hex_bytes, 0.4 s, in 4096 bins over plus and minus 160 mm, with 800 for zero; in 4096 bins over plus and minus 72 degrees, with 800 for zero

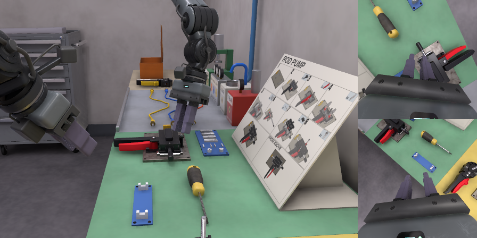R -172 218 542, 37 77 52, 82 0 -58, 32. L 8 297 844, -23 93 -30, -79 0 61, 19. Base. Camera 388, 0 31 95, 100 0 0

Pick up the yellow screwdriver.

800800800800800800A8F9D461E8C49369BE605CCE800800800
